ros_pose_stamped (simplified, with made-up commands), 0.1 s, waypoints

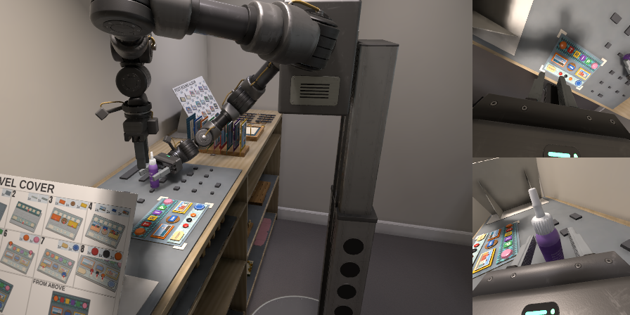R 601 -45 926, 46 87 -16, 88 -47 0, 64. L 470 268 1119, 0 0 -100, 17 -99 0, 26. Base. Camera 104 1049 1467, 14 -91 -38, -99 -15 0
right_pose: {position: {x: 0.6007, y: -0.0447, z: 0.9262}, orientation: {x: -0.651, y: -0.393, z: -0.557, w: 0.335}}
right_gripper: {position: 0.0637}
left_pose: {position: {x: 0.4705, y: 0.2682, z: 1.1193}, orientation: {x: -0.996, y: -0.084, z: -0.001, w: 0.001}}
left_gripper: {position: 0.0263}
base: {forward: 0.0000, left: 0.0000, turn_left: 0.000}

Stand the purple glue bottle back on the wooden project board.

right_pose: {position: {x: 0.5914, y: -0.0612, z: 0.9290}, orientation: {x: -0.651, y: -0.393, z: -0.557, w: 0.333}}
left_pose: {position: {x: 0.4703, y: 0.2688, z: 1.1194}, orientation: {x: -0.996, y: -0.084, z: -0.001, w: 0.001}}
base: {forward: 0.0000, left: 0.0000, turn_left: -0.001}
